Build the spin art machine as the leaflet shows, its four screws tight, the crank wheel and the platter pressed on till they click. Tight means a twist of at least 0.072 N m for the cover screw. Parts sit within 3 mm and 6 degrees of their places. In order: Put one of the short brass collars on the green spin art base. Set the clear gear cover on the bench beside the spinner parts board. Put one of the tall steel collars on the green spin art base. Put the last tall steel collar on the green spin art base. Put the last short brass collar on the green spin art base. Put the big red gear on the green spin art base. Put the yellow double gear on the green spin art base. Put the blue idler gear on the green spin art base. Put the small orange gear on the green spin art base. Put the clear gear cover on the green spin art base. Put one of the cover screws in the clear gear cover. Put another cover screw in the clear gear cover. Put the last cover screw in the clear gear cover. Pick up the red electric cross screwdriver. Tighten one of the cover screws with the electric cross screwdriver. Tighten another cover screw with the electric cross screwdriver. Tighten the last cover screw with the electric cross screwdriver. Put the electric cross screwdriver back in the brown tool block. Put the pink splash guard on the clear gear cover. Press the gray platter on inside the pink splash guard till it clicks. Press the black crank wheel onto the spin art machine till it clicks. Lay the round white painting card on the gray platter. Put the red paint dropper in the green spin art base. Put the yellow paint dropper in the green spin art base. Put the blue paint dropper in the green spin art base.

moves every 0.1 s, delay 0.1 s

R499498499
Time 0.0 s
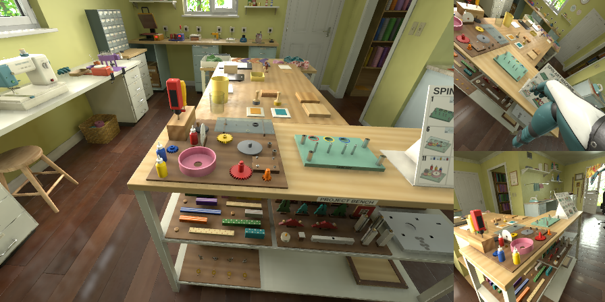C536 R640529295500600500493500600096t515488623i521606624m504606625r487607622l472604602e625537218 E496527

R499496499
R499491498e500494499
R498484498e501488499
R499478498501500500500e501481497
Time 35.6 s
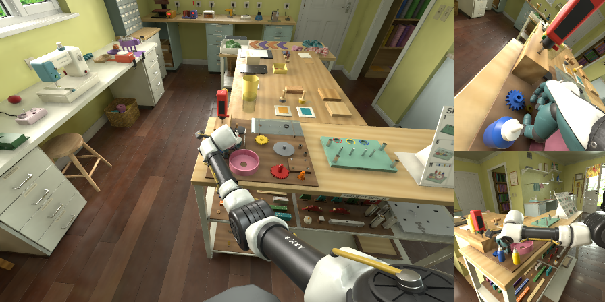C543 R504654409502600507525493597015t517526605i517569607m506544574r490540566l479539559e517612304 E477542

Rt500499502
Rt500498502
hold
R501501499t501498502
R501500498
R500500498t501499502
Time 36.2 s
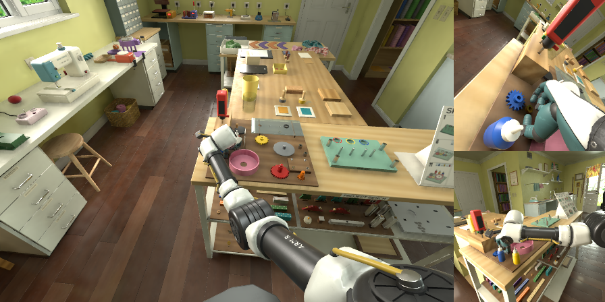C543 R504654409502600507525493597015t517525606i517569607m506544574r490540566l479539559e517611304 E477542

Rt500499502
hold
hold
Rt500504501i500495501
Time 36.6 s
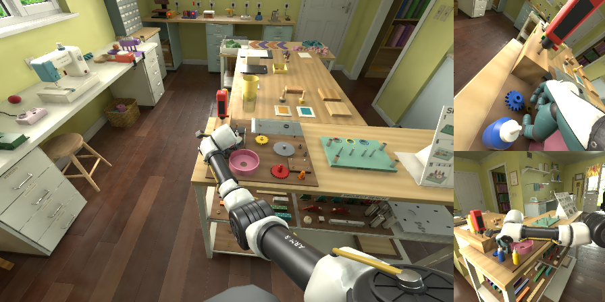C543 R504654409502600507525493597016t517525607i517569607m506544574r490540566l479539559e517612304 E477542

Rt500505500
Ri500495500
Ri501494499
Ri501494500
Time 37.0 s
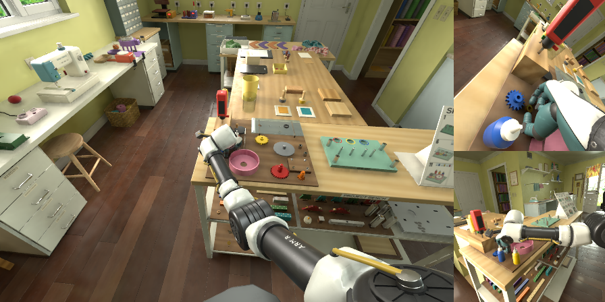C543 R504654409502600507525493597009t517530606i518564608m506543574r490540566l479539559e517612304 E477542

Rt501502500i501495500
Rt500503500i500495500
Rt500501500i500499499
Rt500501499i500497498m500500499r500500499
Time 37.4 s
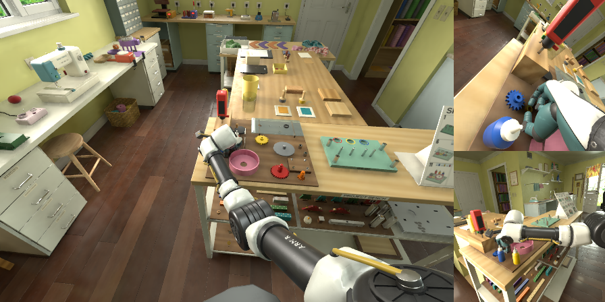C543 R504654409502600507525493597004t517531606i518558609m506543574r490540566l479539559e517612304 E477542

Rt501502499i501496498m500500497r500500497l500500497
hold
Rt501503499i501496498m500500497r500500497
Rm500500497r500500497l501500498
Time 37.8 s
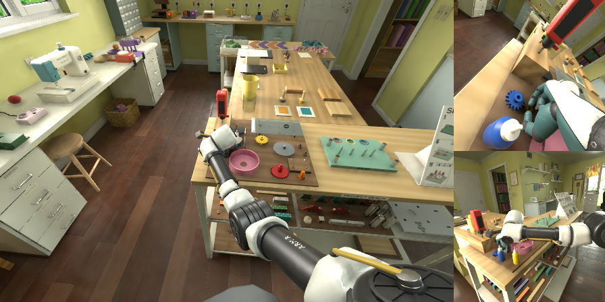C543 R504654409502600507525493597003t518532606i519558608m506543571r490540563l479539557e517612304 E477542

Rt500502499m500500497l501501498
Rm500500497r500500497l500501498
hold
R500497499m500500497r500501498l500500498
R500492498
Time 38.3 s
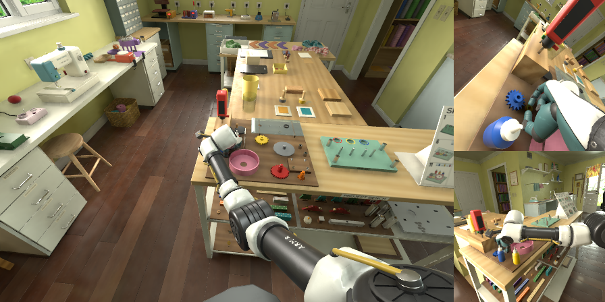C543 R504654409502600507525493597003t518533606i519558608m506544567r490540559l479540554e517612304 E477542

R500478499
R499460498m500501499r500501499l500501499
R505453495500498500500
R514457489500494500500
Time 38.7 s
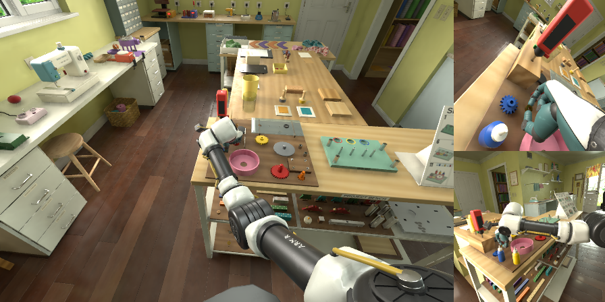C543 R505643408502600507524493597003t518533606i519558608m506544565r490542558l478541552e517611304 E477542

R527471483500490500500
R537485477500486500500
R545495475500482500500
R548498476500481500500
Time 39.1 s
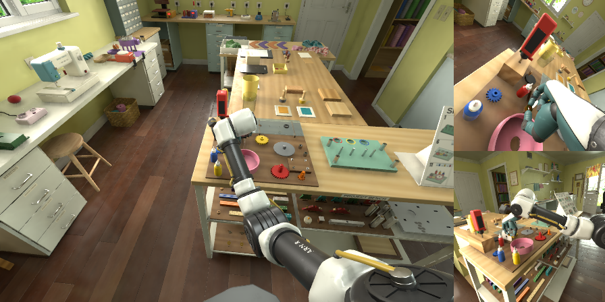C543 R517634401500600508509492599003t518533606i519558608m506545565r490542558l478541552e526616301 E477542

R548498484499481500500
R548498494499481500500
R551499504499481500500
R551499512500482500500
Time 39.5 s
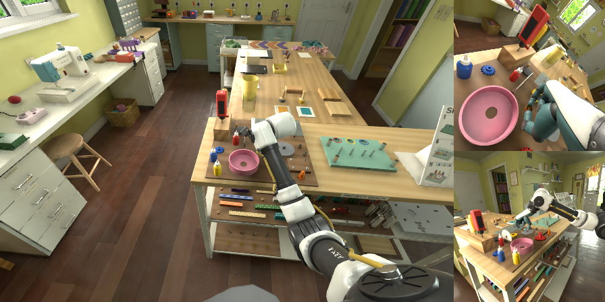C543 R537634396499600507481493598003t518533606i519558608m506545565r490542558l478541552e553620297 E477542

R547499515500483501500
R541501513500486501500
R528501509501490500500
R513499504
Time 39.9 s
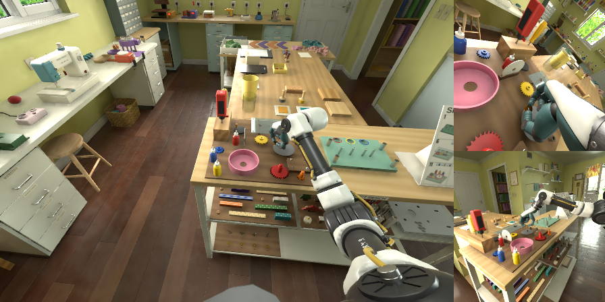C543 R555635401497600506460493591003t518533606i519558608m506545565r490542558l478541552e573610300 E477542

R503498500
hold
hold
hold
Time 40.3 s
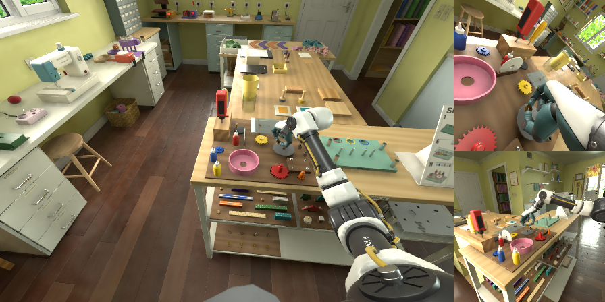C543 R557635402497600507457493590003t518533606i519558608m506545565r490542558l478541552e575608301 E477542

hold
B500494498
R499498498 B500484494
B500474490
B500466487
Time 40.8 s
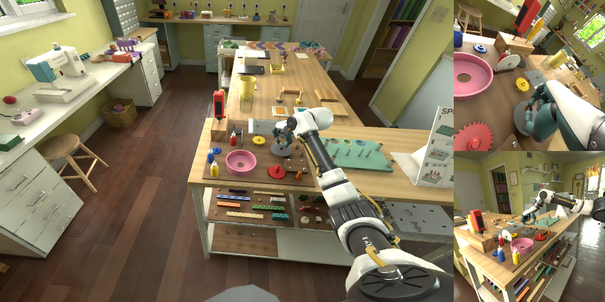C543 R558634403498600507457493590003t518533606i519558608m506545565r490542558l478541552e576608301 E477542

R503499500500500501500 B500459485
R500498499 B500456484
B500459485
B500463486
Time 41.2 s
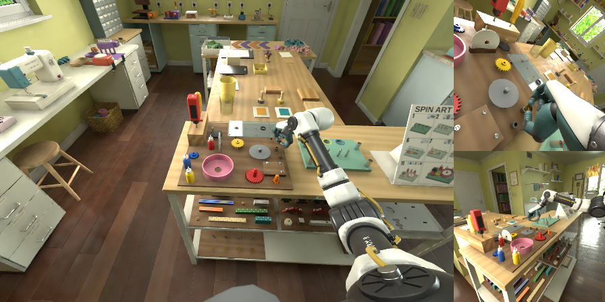C543 R557635402497600507458493590003t518533606i519558608m506545565r490542558l478541552e572608300 E477542

B500470489
B500480492
hold
hold
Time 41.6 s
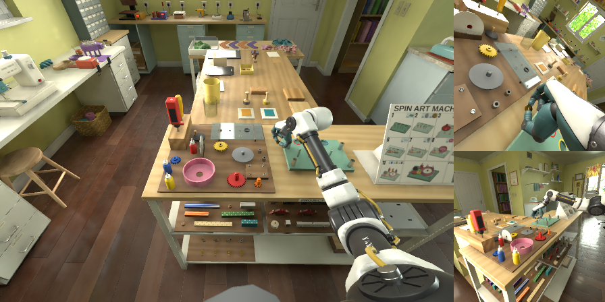C543 R555635402497600507458492590003t518533606i519558608m506545565r490542558l478541552e573608300 E477542

hold
hold
hold
hold
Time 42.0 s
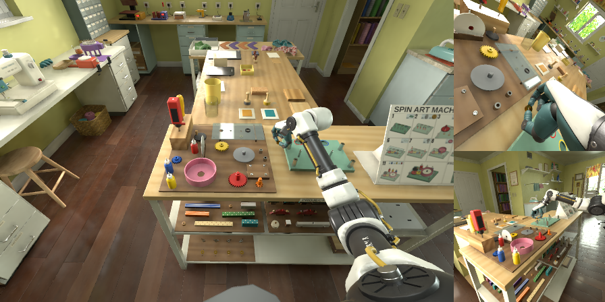C543 R557634402497600507457493590003t518533606i519558608m506545565r490542558l478541552e576608301 E477542

hold
hold
Rt499501499i501495498
hold
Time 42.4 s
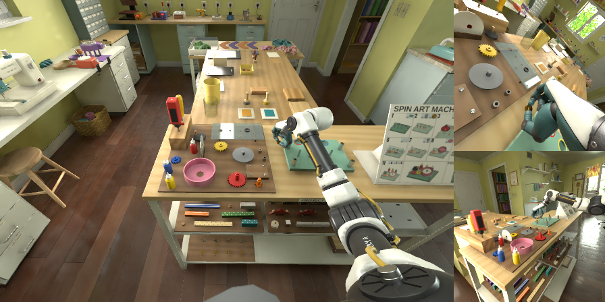C543 R557635402497600507458492590003t518533606i519558608m506545565r490542558l478541552e575608300 E477542

hold
R517497497500494500500
R533495495500488500500
R543493494500485500500
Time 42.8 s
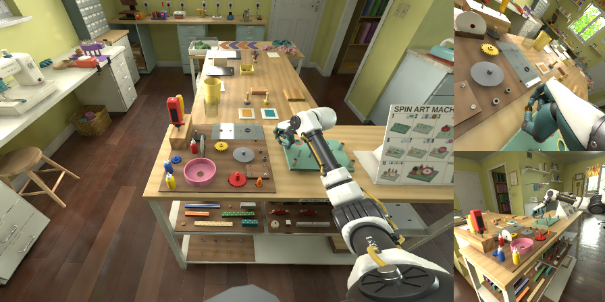C543 R561634402497600507453493588004t517533606i519558608m506545565r490542558l478541552e578607300 E477542

R541493494500484500500
R534496495500486500500
R527502496500489500500
R515509497500494500500
